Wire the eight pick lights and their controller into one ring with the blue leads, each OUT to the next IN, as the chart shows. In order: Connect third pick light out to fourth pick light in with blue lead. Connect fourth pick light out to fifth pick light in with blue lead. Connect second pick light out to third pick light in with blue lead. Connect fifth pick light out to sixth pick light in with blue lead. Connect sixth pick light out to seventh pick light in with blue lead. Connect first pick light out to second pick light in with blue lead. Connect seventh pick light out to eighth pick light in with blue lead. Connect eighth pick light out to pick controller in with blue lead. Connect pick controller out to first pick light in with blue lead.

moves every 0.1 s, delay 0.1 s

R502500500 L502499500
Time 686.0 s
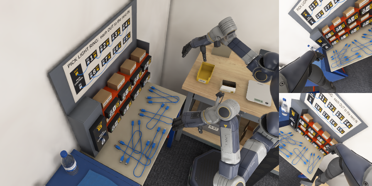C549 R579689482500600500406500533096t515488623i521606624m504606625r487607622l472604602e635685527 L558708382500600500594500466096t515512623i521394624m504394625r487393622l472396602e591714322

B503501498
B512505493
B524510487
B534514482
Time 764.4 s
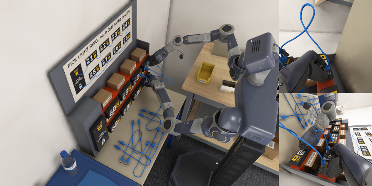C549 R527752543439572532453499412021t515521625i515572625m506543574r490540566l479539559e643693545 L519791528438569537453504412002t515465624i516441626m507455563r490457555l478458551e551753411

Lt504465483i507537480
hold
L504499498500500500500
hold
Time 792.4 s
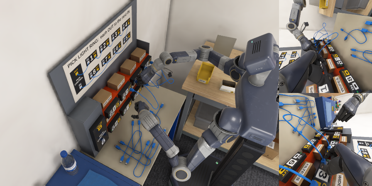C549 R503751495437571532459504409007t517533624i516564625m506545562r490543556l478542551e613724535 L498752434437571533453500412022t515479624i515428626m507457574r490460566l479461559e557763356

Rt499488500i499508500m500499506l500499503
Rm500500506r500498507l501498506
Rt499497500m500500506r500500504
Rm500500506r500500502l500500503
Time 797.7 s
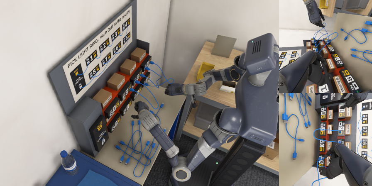C549 R556767487483570569402497480022t516521624i515572625m506544574r490540566l478540559e629761517 L498752434437571533453500412022t515479624i515428626m507457574r490460566l479461559e556763356

hold
hold
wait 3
R501500501
hold
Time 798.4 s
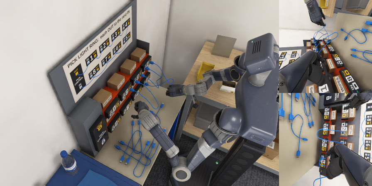C549 R557768487485570569402500479022t516521624i515572625m506544574r490540566l478540559e629761517 L498752434437571533453500412022t515479624i515428626m507457574r490460566l479461559e556763356

hold
hold
Re504507493
Re511517482
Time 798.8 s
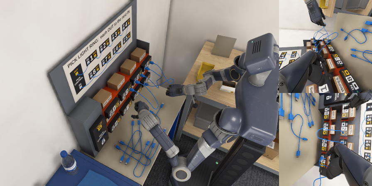C549 R557768487485570569402500479022t516521624i515572625m506544574r490540566l478540559e629761517 L498752434437571533453500412022t515479624i515428626m507457574r490460566l479461559e556763356

Re515522473
R501499499e516522469
Re515520468
Re514518468
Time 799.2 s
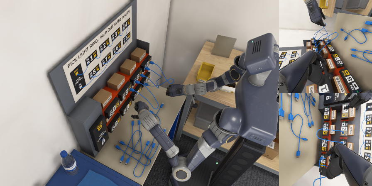C549 R557768487485571569402500479022t516521624i515572625m506544574r490540566l478540559e634770506 L498751434437571533453500412022t515479624i515428626m507457574r490460566l479461559e557763356

Re513515468
Re512513469
Re510509474
hold
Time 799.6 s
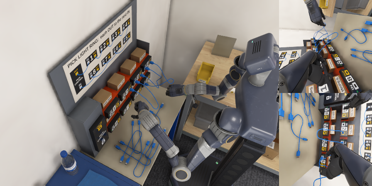C549 R557768487486571569402500479022t516521624i515572625m506544574r490540566l478540559e640776492 L498752434437571533453500412022t515479624i515428626m507457574r490460566l479461559e557763356

hold
R501500501
hold
hold
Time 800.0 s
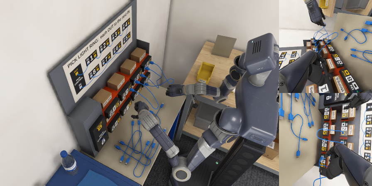C549 R557768487485570569402500479022t516521624i515572625m506544574r490540566l478540559e641777489 L498752434437571533453500412022t515479624i515428626m507457574r490460566l479461559e557763356

R504507497500504500500t499504500i500496500 L508508505500501500500t500496501i500504500
R506515495499509500500 L515519511500502500500t500493499i501510498r500500499
R508524492500513500500 L522529518500502500500t500498500i500503500r500501500
R510530491500517501500t501506499i501493498r500500499 L528536522500503500500t500493498i501508498r500500499e530520510
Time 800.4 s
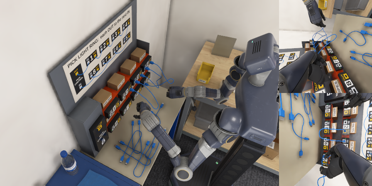C549 R559772486492571570401500488017t515524624i515569625m506544574r490540566l478540559e643778487 L502757437438571534452500412014t515474624i515434625m507457574r490460566l479461559e560766357

R511533490500519501500t500501500i500499500r500501500 L530539524500503500500t500501501i500497501r500500501e534520511
R510534490500519500500t501504499i501494499m500500499r500500499 L530539523500503500500
R510534491500519500500t501510498i501489498m500500497r500500497l501500498 L530540524500503500500
R510533491499519500500t500501500i500499500m499500500r500499500l501499500 L530540524500503500500t500501500
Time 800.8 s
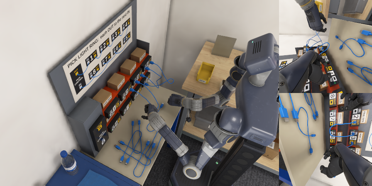C549 R564787481511571570401500516011t515528623i516564625m506544573r490540566l478540559e643779483 L514775447440571537448500415015t515474625i515432626m507457574r490460566l479461559e574774362

R511533491499518500500t500496501i499506501m500500502r500500501 L530540524500504500500
R510531491500518500500t499493502m500500502 L529540525500504500500
R508525493500515500500i499505501l500500501 L524539529500503500500
R505516495500510500500 L518537534500503500500
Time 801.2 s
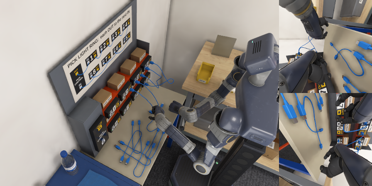C549 R568801477530571564409500542014t515526624i515567625m506544574r490540566l479539559e636778484 L527793459442571540444500417016t515475624i515432626m507457574r490460566l479461559e591779370

R504508497499505500500 L509533539
L500528541
R501500500 L495519535
L494510526
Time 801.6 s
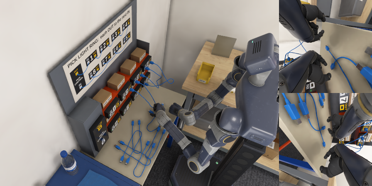C549 R570804476534571562412500548015t515526624i515568625m506544574r490540566l479539560e633777483 L529807476443571541442499419016t515475624i515432626m507457574r490460566l479461559e584778370

L496503514
Ll501500501
hold
hold
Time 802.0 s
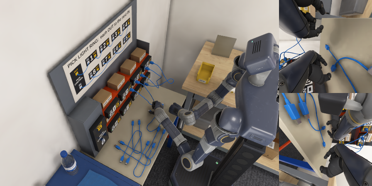C549 R570805476534571562412500548015t515526624i515568625m506544574r490540566l479539560e633778483 L528808481443571541442500419016t515475624i515432626m507457574r490460567l479461560e575776372

hold
L499505500500501501500t500499500i500502500r500500499
L499510500t500495499i500506499m500500499r500500498l500500499
L500511500t500499500i500501500m499500500r500500499
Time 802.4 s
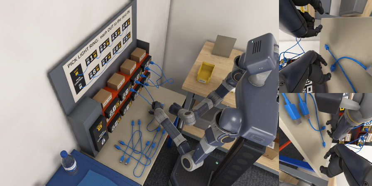C549 R570805476534571562412500548015t515526624i515568625m506544574r490540566l479539560e633778483 L527810481443571541441500419015t515474624i515433626m507457574r490460566l479461560e575776372

L501511500
L502511500500501500500m500500501r500500501
L503511500l501500501
hold
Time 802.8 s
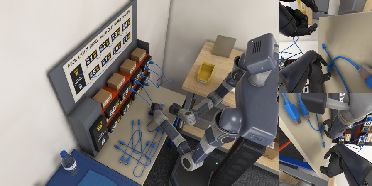C549 R569804476534571562412500548015t515526624i515568625m506544574r490540566l479539560e633778483 L527814481443570542441500419013t515473624i516433626m506457574r490460566l478461559e575776372

R501500500
L503503500l502500500
hold
hold
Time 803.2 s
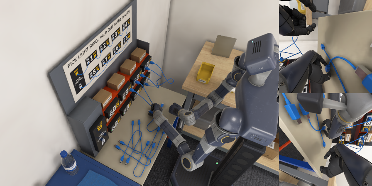C549 R569805476534571562412500548015t515526624i515568625m506544574r490540566l479539560e633778483 L527815481443570542441501419014t515474624i516433626m506457574r490460566l478461560e575776372

Ll502500499
Ll503500499
Ll501500500
Lt501499500
